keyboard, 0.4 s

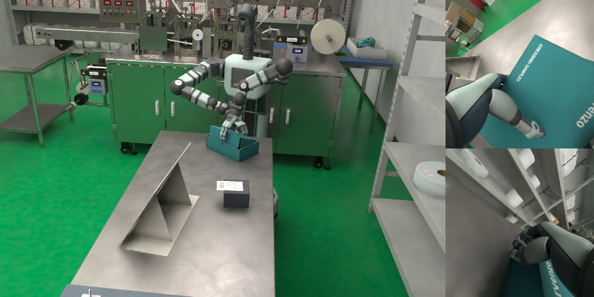R 151 965 2147, 26 93 -26, 67 -37 -64, 8, tips 12 29 105, 17 50 105, 3 49 105, -11 50 102. L 69 906 2040, 20 97 16, 76 -26 60, 81, tips 13 16 100, 17 -94 102, 3 -94 102, -10 -95 100. Base. Camera 1814, 1 44 90, 100 -3 0

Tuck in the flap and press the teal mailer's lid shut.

L> a2 f11 s1 k5 j6 index 1 -1 0
